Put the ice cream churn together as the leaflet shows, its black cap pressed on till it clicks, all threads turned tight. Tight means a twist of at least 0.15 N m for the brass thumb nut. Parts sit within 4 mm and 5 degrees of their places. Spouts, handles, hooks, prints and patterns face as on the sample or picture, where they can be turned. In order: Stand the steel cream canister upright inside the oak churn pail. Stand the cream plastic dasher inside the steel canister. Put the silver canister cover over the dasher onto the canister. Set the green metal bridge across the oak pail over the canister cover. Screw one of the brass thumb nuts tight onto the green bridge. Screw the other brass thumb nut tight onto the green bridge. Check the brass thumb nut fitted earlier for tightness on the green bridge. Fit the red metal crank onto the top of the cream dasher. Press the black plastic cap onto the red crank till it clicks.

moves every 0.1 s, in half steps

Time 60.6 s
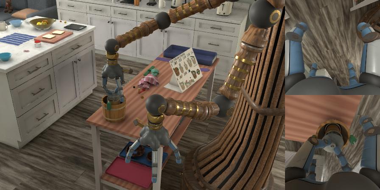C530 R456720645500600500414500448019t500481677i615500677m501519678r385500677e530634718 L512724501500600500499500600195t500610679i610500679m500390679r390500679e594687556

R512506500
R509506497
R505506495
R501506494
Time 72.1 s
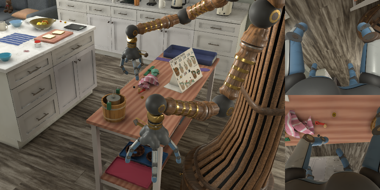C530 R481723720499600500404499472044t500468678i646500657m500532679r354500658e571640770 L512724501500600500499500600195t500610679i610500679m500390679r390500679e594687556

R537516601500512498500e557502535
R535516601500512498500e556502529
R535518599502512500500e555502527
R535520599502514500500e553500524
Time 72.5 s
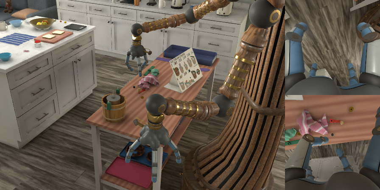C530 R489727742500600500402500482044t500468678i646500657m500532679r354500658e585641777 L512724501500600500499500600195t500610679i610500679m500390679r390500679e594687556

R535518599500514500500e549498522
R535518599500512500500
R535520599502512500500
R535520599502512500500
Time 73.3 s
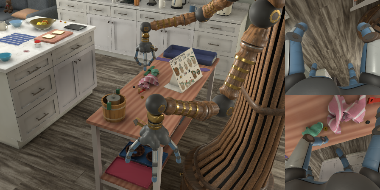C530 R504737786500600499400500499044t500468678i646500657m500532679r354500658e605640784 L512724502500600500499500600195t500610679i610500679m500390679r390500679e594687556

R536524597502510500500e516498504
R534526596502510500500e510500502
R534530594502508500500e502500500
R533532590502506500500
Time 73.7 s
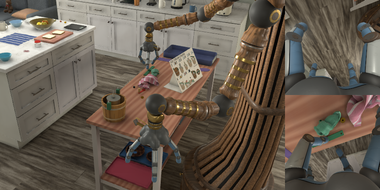C530 R511744808500600499400500506044t500468678i646500657m500532679r354500658e608640785 L512724501500600500499500600195t500610679i610500679m500390679r390500679e594687556

R529532575502506500500
R522532556502506500500
R513524534
R506516515
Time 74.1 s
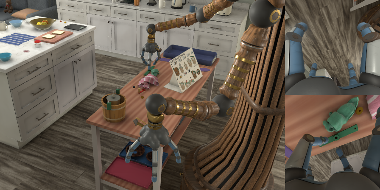C530 R515750819500600499400500509044t500468678i646500657m500532679r354500658e606641784 L512724502500600500499500600195t500610679i610500679m500390679r390500679e594687556

R504508501
hold
hold
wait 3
R500496498
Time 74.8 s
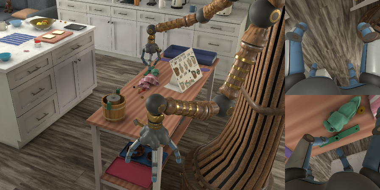C530 R515752819500600500400500509044t500468678i646500657m500532679r354500658e606642784 L512724502500600500499500600195t500610679i610500679m500390679r390500679e594687556

R501496496
hold
hold
hold
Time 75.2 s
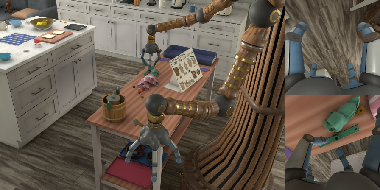C530 R515751819500600500400500509044t500468678i646500657m500532679r354500658e606642784 L512724501500600500499500600195t500610679i610500679m500390679r390500679e594687556

R500512502t500501500m500499500
R499526504t500504499i498500502m500494498r502500501
R500536502t500501500i501500500m500499500r500500499
R502536500t500502499i500500501m500496499r500500499
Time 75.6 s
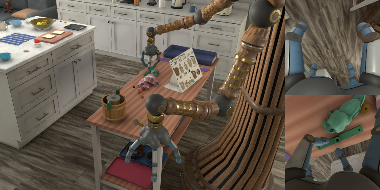C530 R515758820500600499400500509039t500470678i646500657m500529678r356500658e602644781 L512724501500600500499500600195t500610679i610500679m500390679r390500679e594687556

R499530494t500508497i495500504m500488495r503500503e479508489
R498520488t500499500i499500500m500500501r499500500e485504494
R497510483t500504499i499500501m500493497r501500501
R493502479t500496503i506500495m500506504r498500498
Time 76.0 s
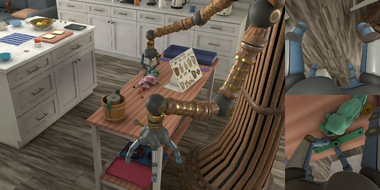C530 R514762817500600500400500509028t500475676i641500662m500523676r356500659e600645780 L512724501500600500499500600195t500610679i610500679m500390679r390500679e594687556

R493502479t500500501i505500496m500497499r501500501
R493500481t500506498i499500501m500490496r506500505
R496500485t500497502i502500498m500503501r499500499
Rt500495503
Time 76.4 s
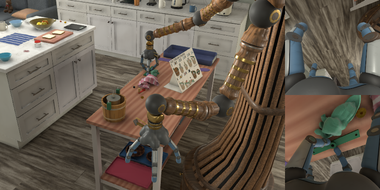C530 R513762814500600500400500509026t500476677i643500660m500522676r357500660e600646779 L512724501500600500499500600195t500610679i610500679m500390679r390500679e594687556

Rt500493504m500510504
Rt500493503i503500497m500505502
Rt500493503m500502501
Rt500493503
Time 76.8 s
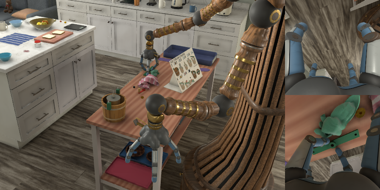C530 R512762814500600500400500509036t500473678i644500660m500529679r354500657e600646779 L512724501500600500499500600195t500610679i610500679m500390679r390500679e594687556

R503502496
R503502494i504500496m500499500
hold
Rt500494503
hold
Rt500494502
Rt500501501i502500498m500496500
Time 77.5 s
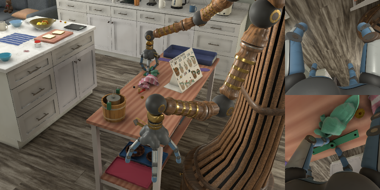C530 R512762814500600500400500509036t500472679i644500660m500528679r354500657e600646779 L512724501500600500499500600195t500610679i610500679m500390679r390500679e594687556

Rt500509500m500491500
Rt500512500m500487500
Rt500510500i503500497m500491500
Rt500506497i503500498m500492496r502500502
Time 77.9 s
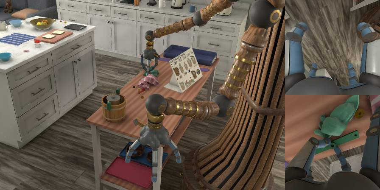C530 R512762814500600500400500509022t500479681i642500661m500521681r354500657e600646779 L512724501500600500499500600195t500610679i610500679m500390679r390500679e594687556

R502504498t500513493i499500500m500483491r505500505
Rt500517491i495500504m500476487r508500506
Ri492500506r508500506
R502500498i492500506r508500506
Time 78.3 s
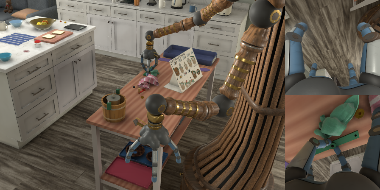C530 R512762814500600500400500509020t500480680i639500664m500520680r362500664e600646779 L512724501500600500499500600195t500610679i610500679m500390679r390500679e594687556

R502488498i492500506r508500506
R502472498i492500505r508500505
R501442496i492500505r508500505
R498422486i492500505r508500505e525472524
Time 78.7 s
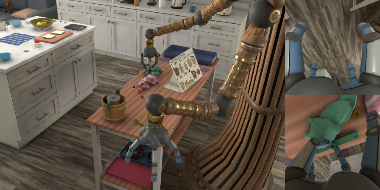C530 R512756813500600500400500509020t500481680i629500670m499521681r371500670e603644781 L512724502500600500499500600195t500610679i610500679m500390679r390500679e594687556

R490412462i492500505r508500505e521470523
R483414441i492500504r509500505e513476518
R477426424e502484510
R473438415498498500500r505500503e491488507
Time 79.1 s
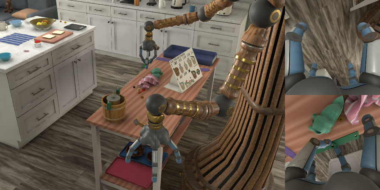C530 R509738802500600501400499509020t500481680i619500676m499521681r380500675e608639786 L512724501500600500499500600195t500610679i610500679m500390679r390500679e594687556

R472446409498496500500i496500501r505500502e484492501
R470452406e476496498
R468456404500498500500e468498495
R471460400500496500500e463500492
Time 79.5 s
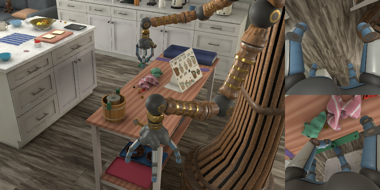C530 R502728782499600501400499507020t500481680i615500677m499521681r385500677e605638786 L512724501500600500499500600195t500610679i610500679m500390679r390500679e594687556

R469464400e459500490
R469468400498498500500e453502487
R469470400498496500500e448504484
R469470400e446504480
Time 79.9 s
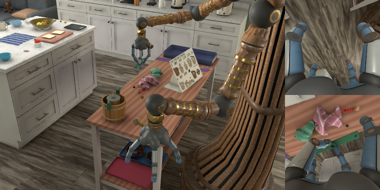C530 R495721760500600500400500504020t500481680i615500677m499521681r385500677e596638784 L512724501500600500499500600195t500610679i610500679m500390679r390500679e594687556

R469472398500496500500e443504477
R469474398e437502474
R469478398498496500500e436502470
R467478398498496500500e435502466
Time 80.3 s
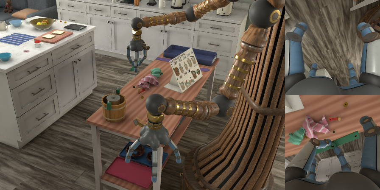C530 R487716738500600500400500502020t500481680i615500677m499521681r385500677e584639778 L512724501500600500499500600195t500610679i610500679m500390679r390500679e594687556

R467480398500496500500e433504461
R469482398500496502500e433502459
R469482398e432498457
R467482398500496500500
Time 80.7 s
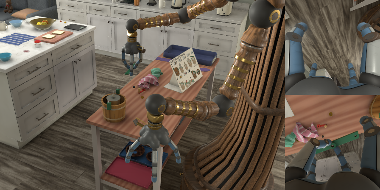C530 R481713719500600500400500500020t500481680i615500677m499521681r385500677e569639770 L512724501500600500499500600195t500610679i610500679m500390679r390500679e594687556

R467484398
R469488398498496502500
R469488398e436494442
R469488398500496502500e433488437
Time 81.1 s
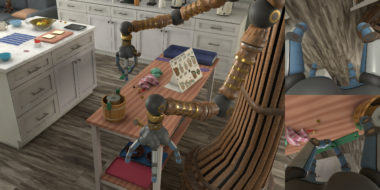C530 R472710693500600500400500497020t500481680i615500677m499521681r385500677e555638757 L512724501500600500499500600195t500610679i610500679m500390679r390500679e594687556

R467490398e434490431
R469496398e439492426
R469496398500496502500e441490422
R469496398e444490416
